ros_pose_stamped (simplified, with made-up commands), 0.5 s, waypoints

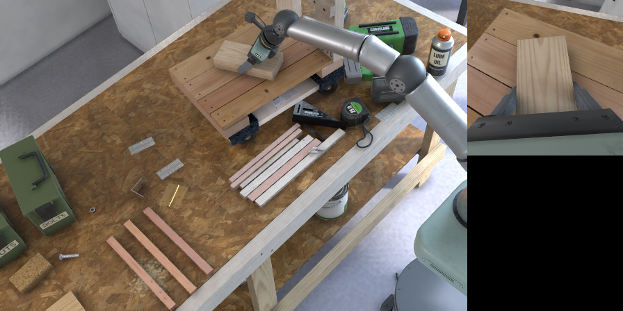R 819 161 1119, 57 24 -79, 38 -92 0, 89. Base. Camera -178 961 2347, 49 -33 -80, -68 -72 -12
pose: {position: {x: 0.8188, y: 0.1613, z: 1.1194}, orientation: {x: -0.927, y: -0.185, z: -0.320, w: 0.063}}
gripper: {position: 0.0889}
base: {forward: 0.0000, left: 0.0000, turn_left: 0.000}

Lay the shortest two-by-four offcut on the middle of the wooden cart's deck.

pose: {position: {x: 0.8179, y: 0.1609, z: 1.1154}, orientation: {x: -0.927, y: -0.185, z: -0.321, w: 0.063}}
gripper: {position: 0.1098}
